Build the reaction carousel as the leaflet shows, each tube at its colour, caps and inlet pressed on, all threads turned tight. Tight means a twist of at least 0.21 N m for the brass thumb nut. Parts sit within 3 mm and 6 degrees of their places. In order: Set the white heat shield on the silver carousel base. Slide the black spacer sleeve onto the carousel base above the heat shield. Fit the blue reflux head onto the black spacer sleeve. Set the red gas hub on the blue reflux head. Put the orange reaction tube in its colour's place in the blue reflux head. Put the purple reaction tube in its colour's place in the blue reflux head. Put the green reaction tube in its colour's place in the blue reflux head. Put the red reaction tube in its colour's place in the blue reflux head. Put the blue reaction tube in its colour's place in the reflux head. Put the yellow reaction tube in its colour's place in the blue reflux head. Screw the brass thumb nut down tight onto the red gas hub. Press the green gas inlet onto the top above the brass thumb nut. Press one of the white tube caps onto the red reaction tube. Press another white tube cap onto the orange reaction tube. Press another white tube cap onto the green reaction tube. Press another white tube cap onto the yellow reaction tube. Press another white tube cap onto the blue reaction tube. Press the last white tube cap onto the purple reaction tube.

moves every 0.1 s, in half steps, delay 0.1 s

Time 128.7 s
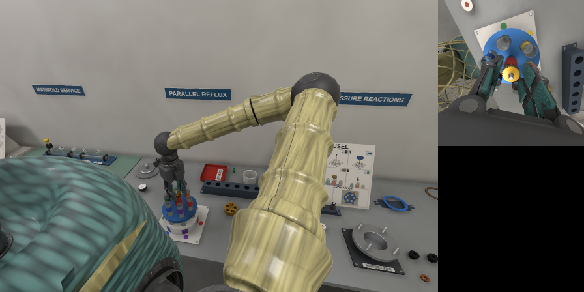C534 R449651398500600500560500580038e557547371

hold
R500500500500498500500
R497500500500500500475
hold
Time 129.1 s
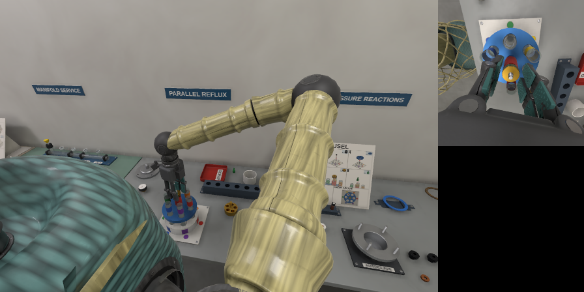C534 R449651398500600500550500587038e557548371

hold
hold
R500498500500504500500
R500498500500528500500
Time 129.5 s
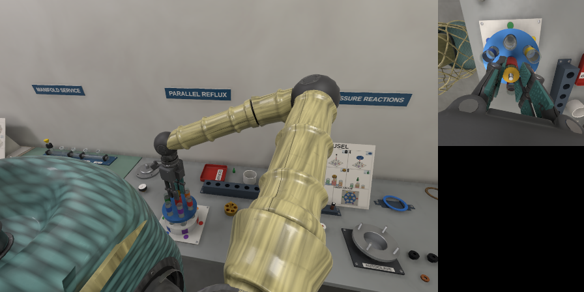C534 R449651398500600500551500586026e557548371

R500498500500556500500e498492499
R500498500500580500500e498492499
R500498500500596500500e496490499
R500498500498602499500e493486500
